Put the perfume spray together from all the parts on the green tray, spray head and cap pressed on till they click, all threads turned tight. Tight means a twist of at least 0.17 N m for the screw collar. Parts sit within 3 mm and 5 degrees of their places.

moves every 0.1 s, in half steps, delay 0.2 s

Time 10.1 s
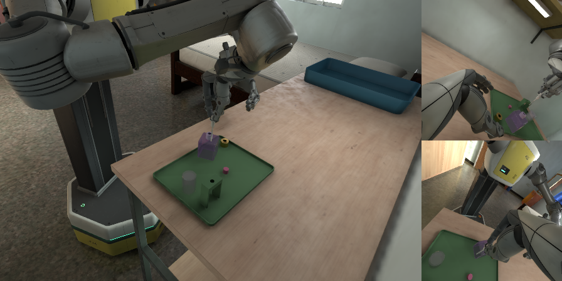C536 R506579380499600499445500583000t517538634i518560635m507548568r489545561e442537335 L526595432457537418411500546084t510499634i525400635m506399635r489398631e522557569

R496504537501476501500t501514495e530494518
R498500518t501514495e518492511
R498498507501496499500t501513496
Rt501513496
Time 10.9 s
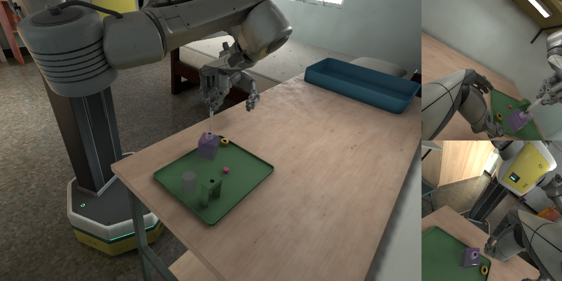C536 R505580392500600500427500569000t517539634i518560635m507549568r489547560e450534340 L526595432457537418411500546084t510499634i525400635m506399635r489398631e522557569

R499524499501500501500t501514495
R497546497t501514495
R497560497503500500500t501513496
R497560497t501513496
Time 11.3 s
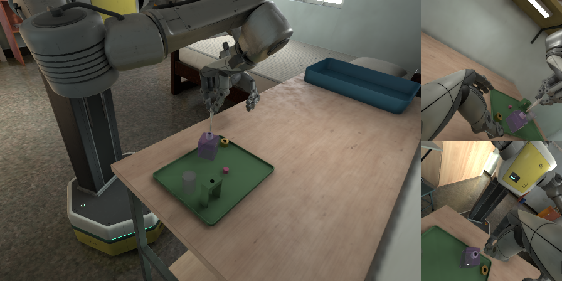C536 R506582392499600500427499569000t517539634i518560635m507549568r489547560e450535340 L526595432457537418411500546084t510499634i525400635m506399635r489398631e522557569

R496550498t501513496
R497540500t501514495
R499528501t501514495
R499520501t501514495
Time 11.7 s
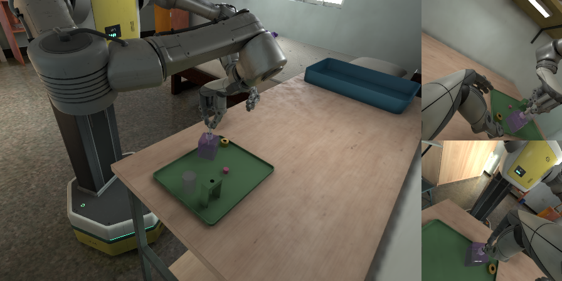C536 R505594391499600502427498569000t517539634i518560635m507549568r489547560e449542340 L526595432457537418411500546084t510499634i525400635m506399635r489398631e522557569

R499510501t501513496
Rt501513496
Rt501513496
Rt501514496
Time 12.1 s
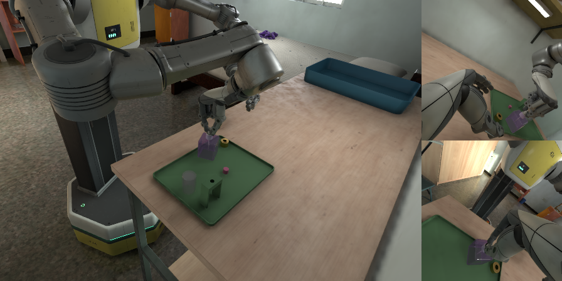C536 R506599392499600501427498569000t517539634i518560635m507549568r489547560e449545341 L526595432457537418411500546084t510499634i525400635m506399635r489398631e522557569

Rt501510497i502490497
R497498500500496500500t500503499i500497499
R497498500500492500500t500499500i499500500
R497500500500488500500i500501500
R499498501500488500500t500499500i500501500e512494508
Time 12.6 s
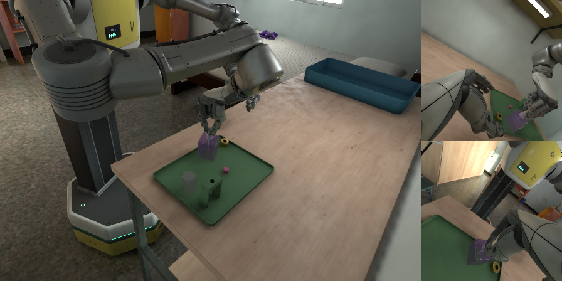C536 R506599392499600501427498568000t517538634i518561636m507549568r489547560e449545341 L526595432457537418411500546084t510499634i525400635m506399635r489398631e522557569

R499496501
R499492501t500497500i500503500
R497488500t499494500i499507500m500499503r500498503
R499480501t499491500i499510500m500499505r500497507
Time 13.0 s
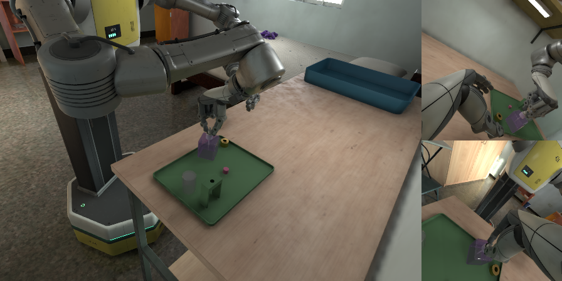C536 R506599391499600501422498563003t516537634i518562636m507549568r489547560e451544342 L526595432457537418411500546084t510499634i525400635m506399635r489398631e522557569

R499472501t499490500i499512500m500499508r500497507
R500468503t498489500i499512500m500499504r500499506e508470500
R514478515i500509500m500500502r500500504e524466511
R527500529499498499500m500500502r500500503e541486527
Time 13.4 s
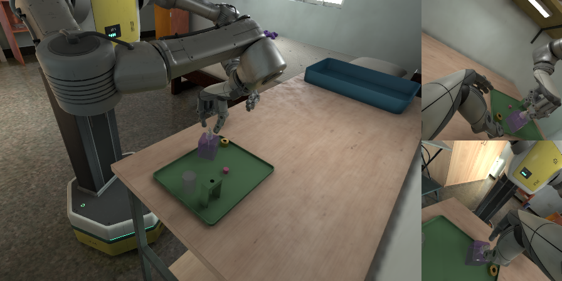C536 R506596392499600501422498562016t515528634i517572636m507548573r489544566e451542341 L526595432457537418411500546084t510499634i525400635m506399635r489398631e522557569

R542532543499496499500i500502500m499500505e553516543
R547558549499496499500
R541570544499496499500m500500503r500500501
R531566534499496499500
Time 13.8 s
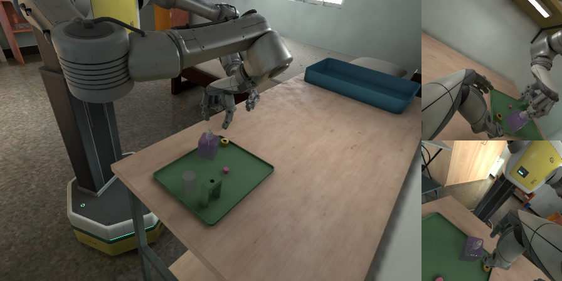C536 R510594395499600501421499562027t514521634i517581636m507547576r489544570e457539345 L526595432457537418411500546084t510499634i525400635m506399635r489398631e522557569

R519552521500496497500m500500501
R508536512
R501520504500498497500
R499506501
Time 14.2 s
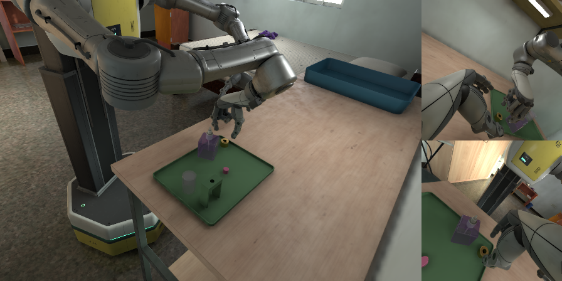C536 R518609404499600500419499559028t514520634i516581636m507547580r489544571e465547354 L526595432457537418411500546084t510499634i525400635m506399635r489398631e522557569

R497498500499500499500
R497498500
hold
hold
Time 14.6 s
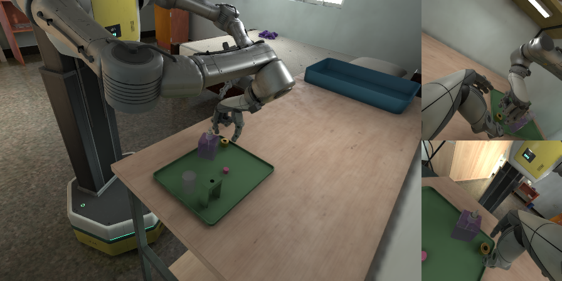C536 R519612404500600500419500559028t514520634i516581636m507547580r489544571e465549355 L526595432457537418411500546084t510499634i525400635m506399635r489398631e522557569

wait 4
R499510499t501505500i500496500
R500522497t501506500i500494500
R499526499t501506500
R499520499t501505500i500494500
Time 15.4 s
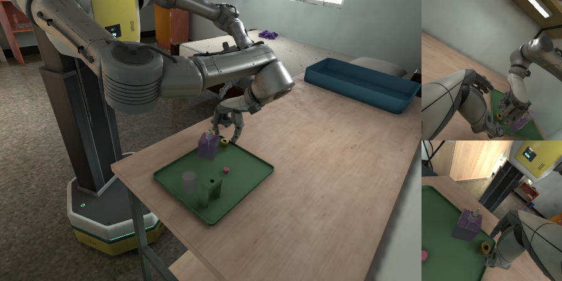C536 R519613404500600500419500559025t514522635i517579636m507547580r489544571e465549355 L526595432457537418411500546084t510499634i525400635m506399635r489398631e522557569

R497514500t501505500i500494500
R497508503t501505500i500494500
R497504503t501505500i500494500
Rt501505500i500494500
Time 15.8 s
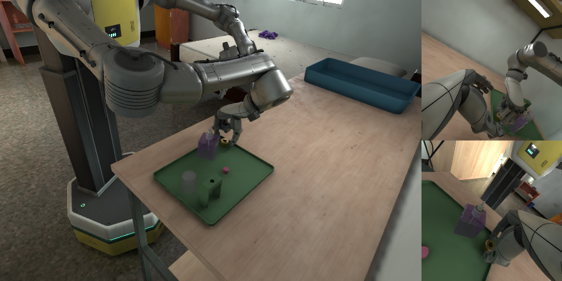C536 R519617404500600500419500559014t515529635i517572636m507547580r489544571e465552356 L526595432457537418411500546084t510499634i525400635m506399635r489398631e522557569

Rt500504499i500495499
R499496499t501510497i501489497m500500497r500500497
R499488499t501517495i502484494
R497476500t502518494i503483494m500500496r500500497e504484499
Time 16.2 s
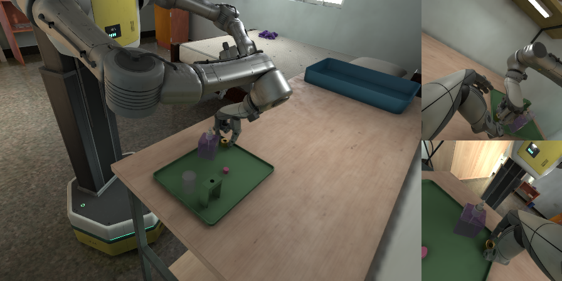C536 R519618404500600500419500559011t515531635i516570636m507547580r489544571e465552356 L526595432457537418411500546084t510499634i525400635m506399635r489398631e522557569

R496460498500498500500t502519494i503482494m500500497r500500497e504474496
R494444497500494500500t502519494m500500497r500500497e507468496 L497498500
R489426491500492500500t501518495m500500497r500500497
R479416484500492500500t502518495m500500497r500501497
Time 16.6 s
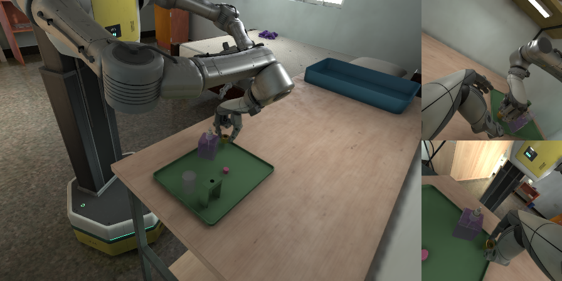C536 R519612404500600500418500558010t515532634i517568635m507547576r489544567e465549355 L526595432457537418411500546084t510499634i525400635m506399635r489398631e522557569

R469416472500492500500t502518495m500500497r500501497e480440469
R458424463501492501500t502519494m500500497r500501497e472432463
R451442455501492501500t502519494m500500497r500501497e466444463
R451464455501492501500t501519494m500500497
